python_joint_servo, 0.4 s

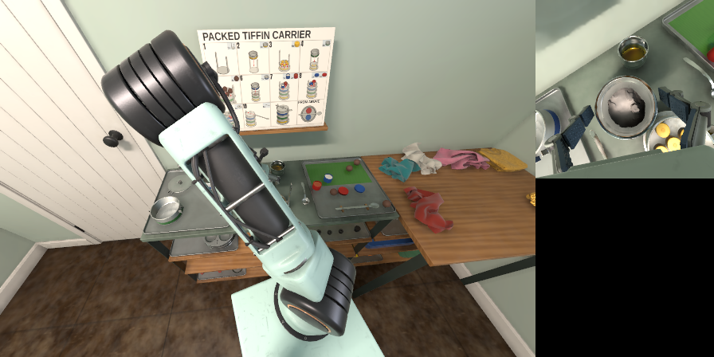R joints -41 37 -42 129 -21 -3 66, 517 -53 77, 44 -30 -84, -56 -83 0, 131. Torso joints 354. Base. Head -20 48. Camera -6 108 688, 63 -23 -74, -34 -94 0
arm.servo_j([-0.722, 0.645, -0.726, 2.259, -0.362, -0.053, 1.153])
arm.gripper.move(0.131)
torso.move(0.354)
base.move(0.000, 0.000, 0.000)
head.move(-0.349, 0.839)

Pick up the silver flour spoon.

arm.servo_j([-0.767, 0.598, -0.758, 2.282, -0.361, -0.022, 1.146])
